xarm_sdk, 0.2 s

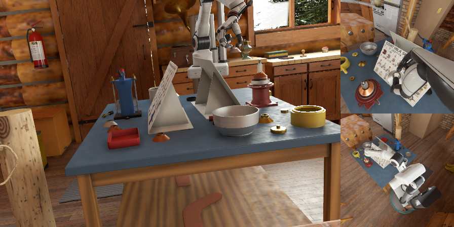R 751 215 1022, 34 24 -91, 59 -80 1, 12, tips 24 42 155, 25 88 157, 9 64 89, -14 61 80, -31 60 72. Base. Camera 2378 156 1097, -95 -19 -23, -16 98 -11
arm.set_servo_cartesian([750.6, 215.0, 1022.3, 179.3, -24.2, 36.8])
arm.set_gripper_position(75)
arm.move_thumb(24.0, 42.4, 155.1)
arm.move_index(24.8, 87.7, 156.9)
arm.move_middle(9.4, 63.6, 89.3)
arm.move_ring(-14.0, 60.9, 79.8)
arm.move_little(-30.9, 59.7, 72.5)
base.move(0.0, 0.0, 0.0)

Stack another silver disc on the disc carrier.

arm.set_servo_cartesian([776.7, 260.5, 1014.1, 179.5, -24.8, 33.8])
arm.set_gripper_position(0)
arm.move_thumb(24.5, 49.0, 152.7)
arm.move_index(25.5, 81.5, 154.2)
arm.move_middle(9.4, 63.6, 89.2)
arm.move_ring(-14.2, 60.8, 79.9)
arm.move_little(-30.5, 59.3, 72.9)
